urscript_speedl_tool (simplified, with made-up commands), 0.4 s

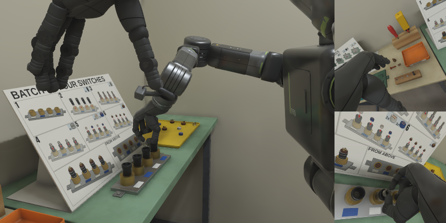R -66 266 756, 0 100 0, -71 0 71, 5, tips 18 32 107, 18 58 108, 7 45 63, -10 42 56, -22 42 51. L -73 32 314, 0 100 0, 99 0 -13, 96, tips 15 12 123, 21 -106 124, 4 -106 125, -13 -107 122, -28 -104 102. Base. Camera 343, 0 22 98, 100 2 0

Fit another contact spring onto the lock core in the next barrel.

right: speedl(in_tool([-0.002, 0.003, 0.018, 0.00, 0.00, 0.00]), a=5)
right: rq_move(255)
right: set_thumb([0.000, 0.000, 0.000])
right: set_index([0.000, 0.000, 0.000])
right: set_middle([0.000, 0.000, 0.000])
right: set_ring([0.000, 0.000, 0.000])
right: set_little([0.000, 0.000, 0.000])
left: speedl(in_tool([0.000, 0.000, 0.000, 0.00, 0.00, 0.00]), a=5)
left: rq_move(0)
left: set_thumb([0.000, 0.000, 0.000])
left: set_index([0.000, 0.000, 0.000])
left: set_middle([0.000, 0.000, 0.000])
left: set_ring([0.000, 0.000, 0.000])
left: set_little([0.000, 0.000, 0.000])
set_base([0.000, 0.000, 0.000])
